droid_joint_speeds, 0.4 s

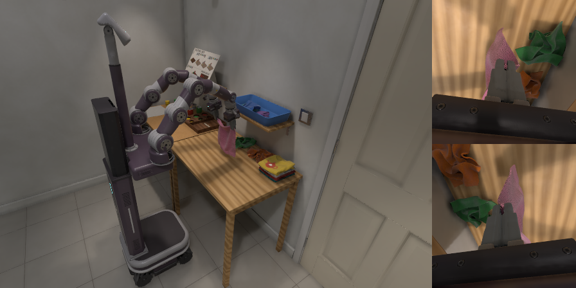R joints -7 39 -7 86 1 49 -84, 574 -125 264, 21 3 -98, -98 0 -21, 4. L joints -13 38 0 80 -1 51 -77, 572 70 259, 20 -3 -98, 98 -1 20, 3. Torso joints 679. Base. Camera -288 -1237 951, 48 72 -50, 84 -54 2

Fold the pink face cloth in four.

[0.00, 0.05, 0.07, 0.04, 0.03, -0.14, -0.04, 0.98, 0.06, 0.03, 0.06, 0.05, 0.02, -0.11, -0.05, 1.00, 0.000, 0.000, 0.000, 0.000]
